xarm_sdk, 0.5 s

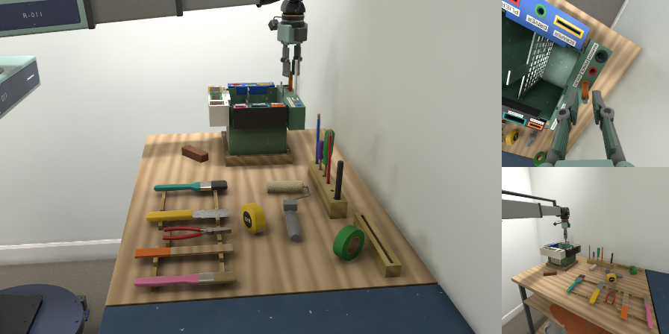R 893 118 233, 0 0 -100, 87 50 0, 21. Base. Camera 644 -1293 560, 8 91 -41, 100 -9 0
arm.set_servo_cartesian([893.5, 118.1, 232.8, -180.0, 0.0, 119.9])
arm.set_gripper_position(189)
base.move(0.0, 0.0, 0.0)

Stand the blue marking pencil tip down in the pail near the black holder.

arm.set_servo_cartesian([948.6, 50.0, 252.7, -180.1, 0.7, 119.9])
